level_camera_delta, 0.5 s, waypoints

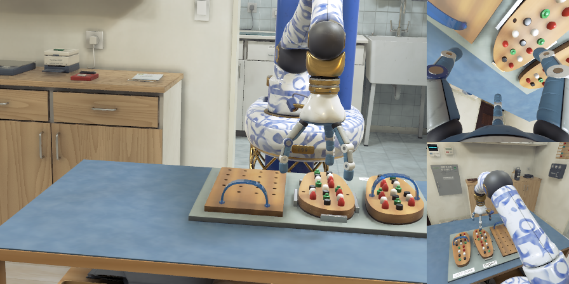R 226 354 1269, 1 100 -5, 99 -1 10, 132, tips 0 -74 147, 64 37 147, -63 37 147. Base. Camera 1269, 1 24 97, 100 -3 0

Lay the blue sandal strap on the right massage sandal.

R425497492495535498483t500509502i489493501m511493501 B500500500
